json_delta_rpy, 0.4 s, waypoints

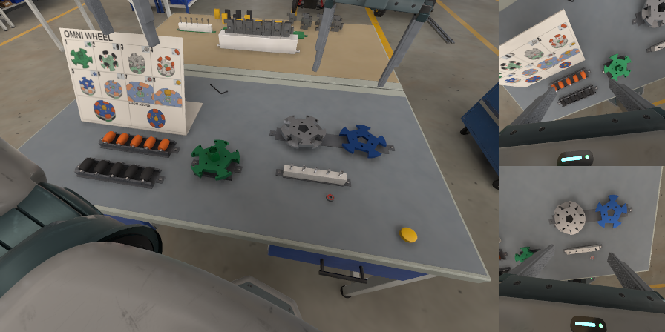R 607 35 291, -1 0 -100, 0 -100 0, 128. L 460 500 339, -1 0 -100, 0 -100 0, 128. Base. Camera 127 33 524, 53 27 -80, 45 -89 0

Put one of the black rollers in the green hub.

{"right": {"position": {"x": -5.5, "y": 3.4, "z": 3.0}, "rotation": {"roll": -0.2, "pitch": -0.3, "yaw": 0.0}}, "left": {"position": {"x": -5.6, "y": 3.5, "z": 0.9}, "rotation": {"roll": -0.2, "pitch": -0.4, "yaw": 0.0}}, "base": {"forward": -58.7, "left": 8.6, "turn_left": 9.6}}
